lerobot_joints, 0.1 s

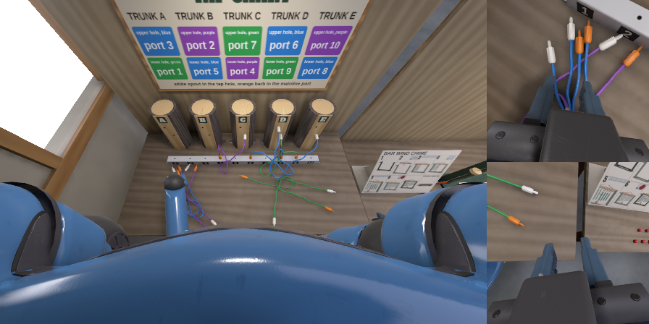R joints 87 -5 130 30 -106 -91, 208 -549 1093, 50 -22 -84, 20 -91 35, 36. L joints 13 -18 113 -16 -68 10, 407 348 943, 40 35 -85, 39 -90 -20, 36. Torso joints 831. Base. Head 0 62. Camera 94 0 1738, 47 0 -88, 0 -100 0
{"right_j1.pos": 86.7, "right_j2.pos": -5.4, "right_j3.pos": 129.9, "right_j4.pos": 30.3, "right_j5.pos": -105.9, "right_j6.pos": -90.6, "right_grip.pos": 38, "left_j1.pos": 12.7, "left_j2.pos": -17.6, "left_j3.pos": 113.3, "left_j4.pos": -16.2, "left_j5.pos": -67.7, "left_j6.pos": 9.8, "left_grip.pos": 39, "t1.pos": 831.1, "forward.pos": 0.0, "left.pos": 0.0, "turn_left.pos": 0.0, "pan.pos": 0.0, "tilt.pos": 62.0}

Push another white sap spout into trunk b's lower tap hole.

{"right_j1.pos": 86.7, "right_j2.pos": -5.4, "right_j3.pos": 130.0, "right_j4.pos": 30.3, "right_j5.pos": -105.9, "right_j6.pos": -90.6, "right_grip.pos": 38, "left_j1.pos": 19.6, "left_j2.pos": -13.0, "left_j3.pos": 109.9, "left_j4.pos": -11.8, "left_j5.pos": -68.2, "left_j6.pos": 14.9, "left_grip.pos": 39, "t1.pos": 831.1, "forward.pos": -0.1, "left.pos": 0.0, "turn_left.pos": 0.0, "pan.pos": 0.0, "tilt.pos": 61.9}
